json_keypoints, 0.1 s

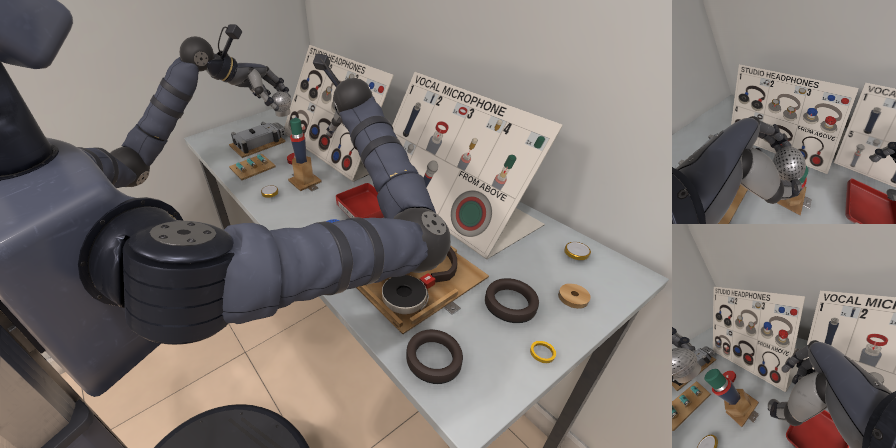R 659 3 208, 8 66 -74, 99 -12 0, 29, tips 15 16 124, 15 78 126, 6 44 74, -10 40 66, -22 39 60. L 661 188 244, 19 -59 -79, -95 -31 0, 44, tips 15 -11 124, 24 -71 126, 7 -70 126, -10 -42 56, -22 -42 51. Base. Camera -62 -545 637, 60 50 -62, 58 -81 -9
{"right": {"points": [649.4, -76.3, 297.2, 634.5, 6.3, 207.9, 683.4, 0.4, 207.9], "thumb": [15.4, 16.4, 124.0], "index": [15.4, 77.6, 125.7], "middle": [6.4, 43.6, 74.2], "ring": [-10.0, 40.0, 65.9], "little": [-21.5, 38.9, 59.7]}, "left": {"points": [637.6, 258.4, 337.8, 630.1, 177.7, 243.6, 691.0, 197.8, 243.5], "thumb": [15.1, -11.2, 124.3], "index": [23.9, -70.6, 125.5], "middle": [6.8, -70.0, 125.7], "ring": [-9.8, -42.3, 56.2], "little": [-22.0, -41.6, 50.6]}, "base": [0.0, 0.0, 0.000]}

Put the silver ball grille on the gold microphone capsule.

{"right": {"points": [649.5, -76.8, 297.0, 634.5, 5.8, 207.8, 683.6, -0.1, 207.8], "thumb": [15.8, 15.8, 124.0], "middle": [5.7, 43.9, 74.0], "ring": [-10.1, 39.9, 65.8], "little": [-21.7, 38.9, 59.5]}, "left": {"points": [646.8, 234.0, 332.9, 646.8, 156.3, 238.2, 693.6, 171.4, 238.6], "thumb": [17.1, -35.2, 120.3], "index": [22.8, -59.4, 122.2], "middle": [6.3, -56.6, 121.3], "ring": [-10.3, -42.9, 55.6], "little": [-21.4, -40.8, 51.0]}}
